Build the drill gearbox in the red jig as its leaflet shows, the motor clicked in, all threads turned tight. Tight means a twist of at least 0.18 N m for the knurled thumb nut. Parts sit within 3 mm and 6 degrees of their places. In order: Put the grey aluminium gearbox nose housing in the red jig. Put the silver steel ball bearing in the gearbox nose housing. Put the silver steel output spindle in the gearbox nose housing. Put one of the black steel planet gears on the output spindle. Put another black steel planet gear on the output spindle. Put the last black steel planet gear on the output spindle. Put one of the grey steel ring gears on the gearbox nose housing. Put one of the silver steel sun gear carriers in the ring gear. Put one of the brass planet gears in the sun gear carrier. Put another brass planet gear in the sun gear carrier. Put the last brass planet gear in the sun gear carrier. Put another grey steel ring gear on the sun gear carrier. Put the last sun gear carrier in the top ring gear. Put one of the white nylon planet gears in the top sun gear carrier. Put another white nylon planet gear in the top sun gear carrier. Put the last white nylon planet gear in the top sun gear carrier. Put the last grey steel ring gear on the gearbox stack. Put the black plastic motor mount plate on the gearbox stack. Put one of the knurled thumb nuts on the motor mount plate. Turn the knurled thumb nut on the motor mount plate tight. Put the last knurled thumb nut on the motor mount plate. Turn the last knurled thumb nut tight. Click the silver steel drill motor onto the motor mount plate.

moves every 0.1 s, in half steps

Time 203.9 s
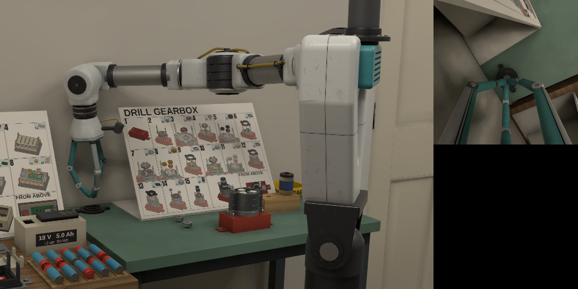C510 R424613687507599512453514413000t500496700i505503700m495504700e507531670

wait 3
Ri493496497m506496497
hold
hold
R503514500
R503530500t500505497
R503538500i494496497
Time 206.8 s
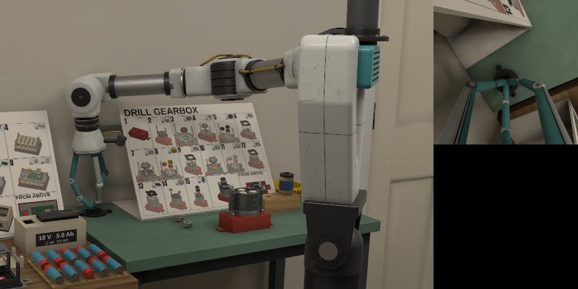C510 R426619680506599512453513413000t500495699i505504699m495504700e510534672

hold
hold
R503474497t500501499i498499499m502499498
R504454498497502503500t500487501i510506501m490506500
R504442501490504507500t500472501i523514501m477513500
R504450504483506512500t500469500i526515500m474515500
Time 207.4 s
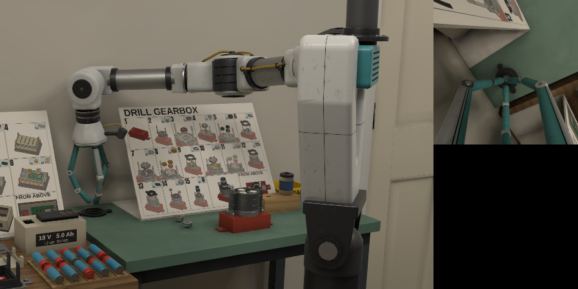C510 R426614680505599510451511413023t500482700i515510700m485509700e512532673

R504474504486504512500
R503500503490502507500t500493500m493504500
R503514497
R501514496t500501500i500499500
hold
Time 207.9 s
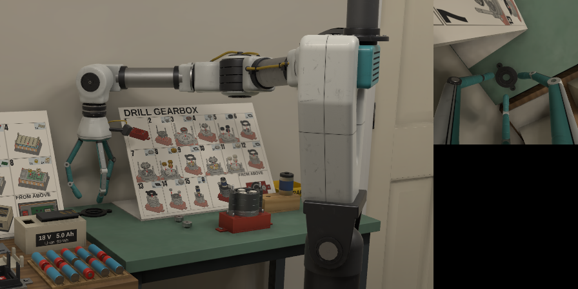C510 R426613681500600503450502414062t500462700i532520699m468519700e516533675

hold
Rt500501500m500499500
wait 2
R501514499501502501500
R503530497503504500500
R503538497
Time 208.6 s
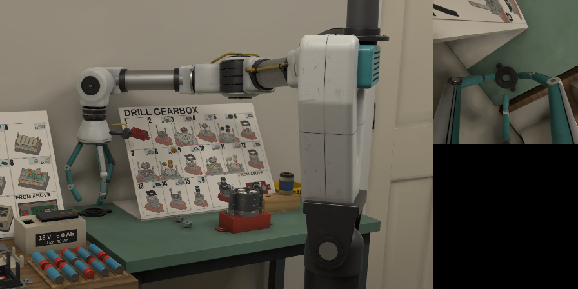C510 R426615681500600503449503414061t500464699i532519699m468518700e516534675

R503534497
R501524499
R501514499
hold
hold
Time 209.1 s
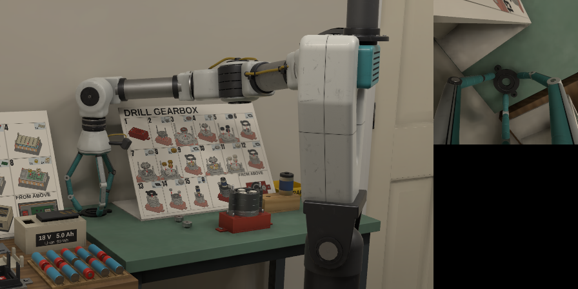C510 R426621681500600504448503415061t500464699i532519699m468518700e515537674

hold
Rt500502500m503499500
Rt500505500m505498500
Rm505497500
Rt500505500m505497500
Rt500504500m505497500
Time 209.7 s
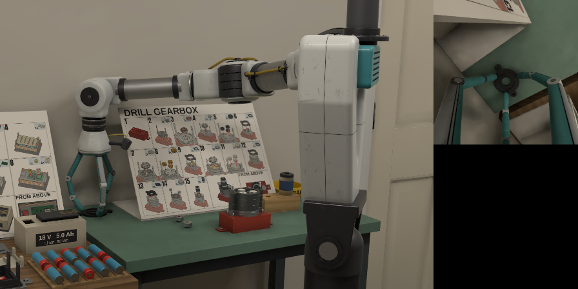C510 R426621681500600504448503415053t500470699i532518699m473515700e515537674

Rt500502500i497498500m503498499
Rt500505498i490495498m508495497
Rt500508498i487493498m511494497
Rt500508498i488493497m512494497
Rt500504500i492495499m506497499
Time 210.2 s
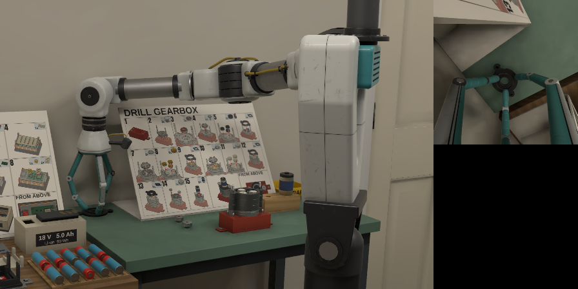C510 R426621681500600504448503415038t500476698i527516699m481510697e515536674

Rt500504499i492495498m505498499
Rt500505499i490494498m507497499
Rt500506499i489493497m508496498
Rt500507499i487492497m510495498
Rt500509498i486492496m511494497
Rt500510497i484491495m512493496
R503498497t500510497i486492496m512493496
R503492497t500505499i495497499m507495498
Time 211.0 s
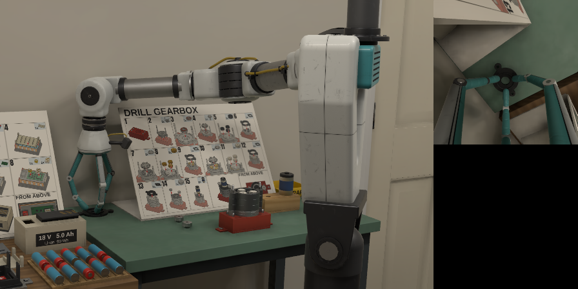C510 R426620681500600504448503415032t500477698i520512697m483511698e515536674

R504480493t500502499i499499500m503497499
R510466474t500500501i502500501m500499500
R522452450t500499500i503502501m498500500
R534446419t500497501i505502501m497501501
R546444398t500496501i502501502m494503502
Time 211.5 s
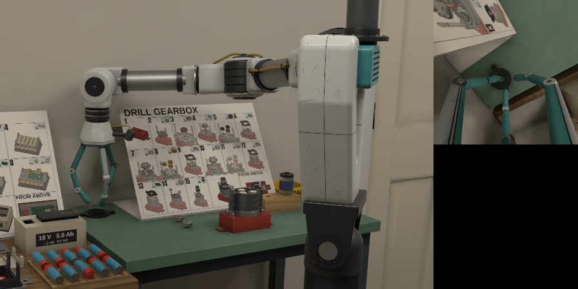C510 R430613672500600504448504415037t500475698i524514698m480511698e518534677

R551446383
R556448380m497502501
R566448387
R580448399
R600450427
